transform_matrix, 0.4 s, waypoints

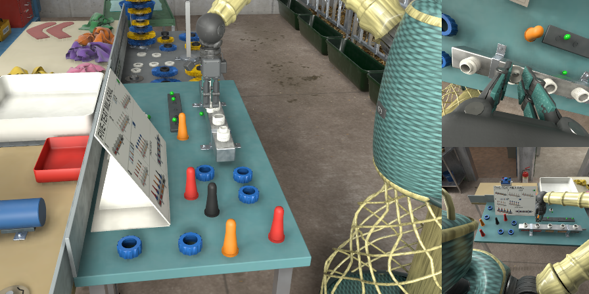R 654 -245 144, 0 0 -100, 13 -99 0, 22. Base. Camera 638 1053 717, -1 -87 -50, -100 1 2
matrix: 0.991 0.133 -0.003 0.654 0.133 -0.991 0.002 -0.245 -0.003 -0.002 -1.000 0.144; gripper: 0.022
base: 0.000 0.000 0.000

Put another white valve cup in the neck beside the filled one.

matrix: 0.991 0.133 -0.003 0.633 0.133 -0.991 0.002 -0.248 -0.003 -0.002 -1.000 0.140; gripper: 0.016
